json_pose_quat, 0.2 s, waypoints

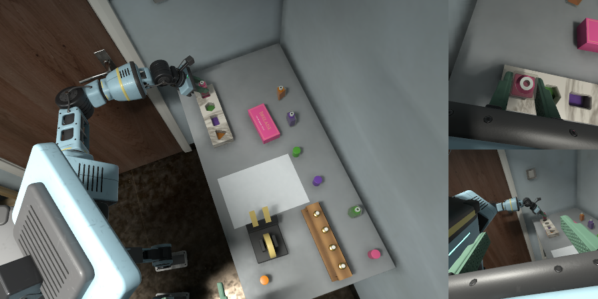R 379 -50 442, -15 99 -7, 99 15 -2, 110. L 392 700 91, 60 14 -78, 23 -97 0, 33. Base. Camera 531 -26 1171, -7 38 -92, 99 -9 -11
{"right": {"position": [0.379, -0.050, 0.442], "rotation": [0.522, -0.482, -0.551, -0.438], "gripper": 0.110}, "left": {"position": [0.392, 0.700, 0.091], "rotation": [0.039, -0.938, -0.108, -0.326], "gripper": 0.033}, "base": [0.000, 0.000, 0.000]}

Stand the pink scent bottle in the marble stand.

{"left": {"position": [0.392, 0.700, 0.090], "rotation": [0.040, -0.938, -0.108, -0.326], "gripper": 0.023}}
